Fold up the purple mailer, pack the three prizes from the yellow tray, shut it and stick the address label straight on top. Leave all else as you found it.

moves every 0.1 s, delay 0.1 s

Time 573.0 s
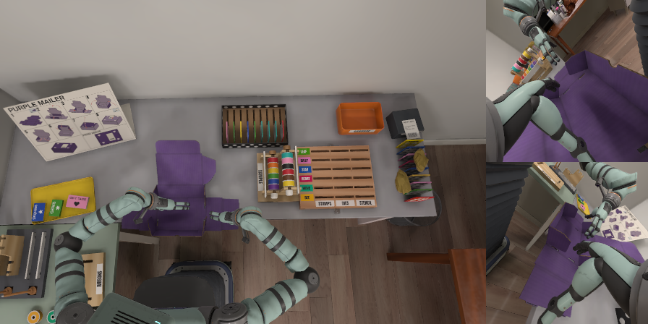C574 R487832279500600500403500526081t513474593i518606593m503608593e558795218 L428836295501600499400501497080t512531589i518390589m503389591e344799257

R518527465502503506500t500501501i500495504e505514445 L501544499
R512530465502504509500t500503502m500495504 L499531499
R507535471503504511500t500504504i500495504m500495504 L499516499
R502542483504506511500t500503502i500495504m500495504
R499546495504507510500t500506504i500494504m500495504 L498505499m500501501
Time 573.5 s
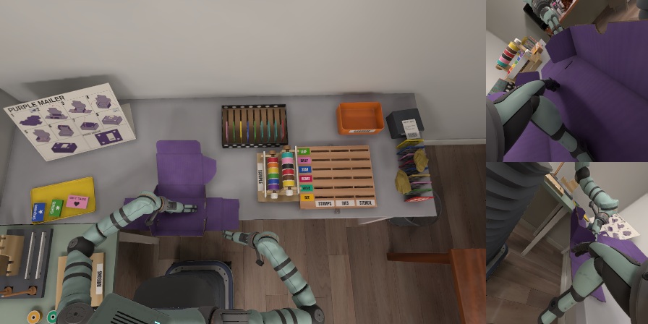C574 R494850262483598506407482532081t513476596i518601597m503602598e555807189 L430851295502600500400502497080t512532589i518390589m503388590e347806253

R498546503504506511500t500507504i500494503m500494503 Lm501502501
R496537515504505510500t500507504i500493503m500496501e471533497 Lt502499501m501502502
R495518533504503508500t500498498i500497501m500497501e478526521
R496496537504499507500t499500500i500496503m500495503e489514530
R499475523504497508500t500506503m500496503 Lm501503503
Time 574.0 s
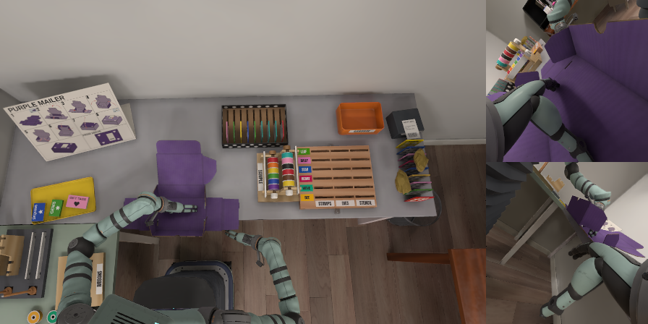C574 R492868272465592515416462537081t513482599i518593602m504595602e542822192 L430851295502600501400502497080t512532588i518390589m503388589e347807253

R501464509504495508500t500509505i500496503m500496503
R501461505503493507500t500509504i500495502m500495502
R499461507502492505500i500494502m500495501 Lm501504503
R497462509501491502500t500504501i500496501m500495500 L498505499499500500500
R494463510500490499500i500496501m500496500 Lm501504504
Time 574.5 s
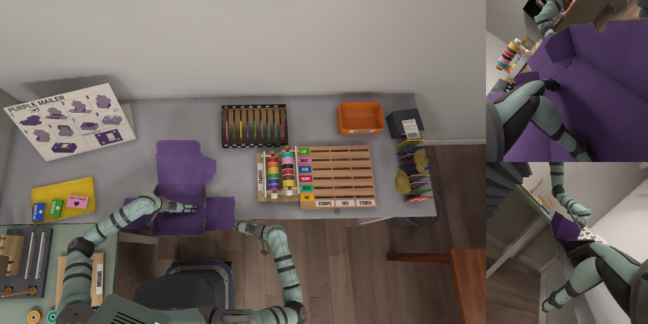C574 R491847279452587514417450523081t513491604i518586605m504586606e548816200 L430851295502600500400502496080t513532588i518390589m503388590e347807253

R489463511499490497500i500496500m500496500
R485465513499490497500t500505501i500495500m500496500 Lt501499502m501505504
R482469515499490496500t500507501i500496500m500496500
R478472516499492496500t500513502i500495501m500498500
R473476515500493497500t501525500i500487501m500494499
